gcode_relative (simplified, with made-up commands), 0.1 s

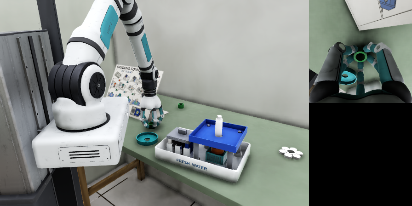R 242 455 23, 0 0 -100, 83 -56 0, 35, tips 0 -25 146, 25 -8 147, 15 20 147, -15 21 146, -24 -8 147. Base. Camera 256 -591 506, 0 94 -34, 100 -2 -4

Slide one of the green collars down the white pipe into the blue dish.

G91 G1 X0.0 Y0.0 Z0.0 A0.0 B0.0 C0.0 S16.9
M100 (thumb) 0.0 -1.9 0.0
M100 (index) 2.0 -1.1 0.1
M100 (middle) -1.0 -2.4 0.9
M100 (ring) -2.0 2.7 0.1
M100 (little) -2.0 0.3 0.1
